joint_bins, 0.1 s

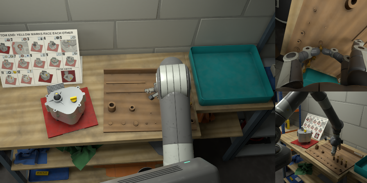R joints 2 43 -13 102 4 42 -55, 600 -118 76, 0 0 -100, 94 35 0, 4, tips 0 -15 158, 30 109 169, 0 12 160, -30 115 165. Torso joints 865. Base. Camera -160 240 1441, 52 -15 -84, -21 -98 4

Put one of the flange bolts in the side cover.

128 127 128 128 128 129 128 0 128 128 128 128 127 128 128 128 128 128 127 129 128 128 128 128
